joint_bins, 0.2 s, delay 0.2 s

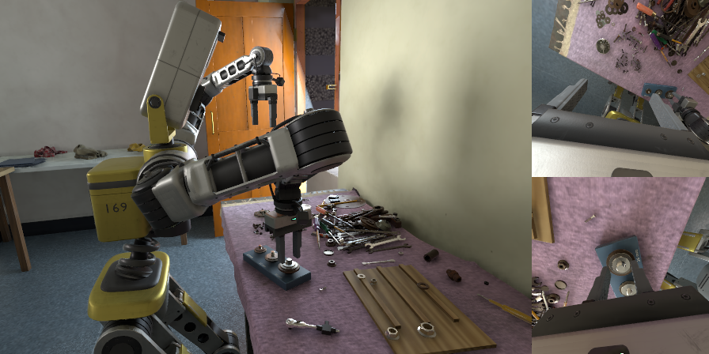R joints 115 29 -119 126 -81 65 -20, 320 -90 68, 0 0 -100, -94 -34 0, 36. L joints 157 51 -121 98 -48 110 -119, 340 271 373, 0 0 -100, 31 -95 0, 110. Torso joints 351. Base. Camera 119 -818 472, 19 95 -25, 98 -21 -4

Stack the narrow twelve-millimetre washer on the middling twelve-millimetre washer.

127 135 124 101 135 134 100 85 128 128 128 128 128 128 128 255 128 128 128 128
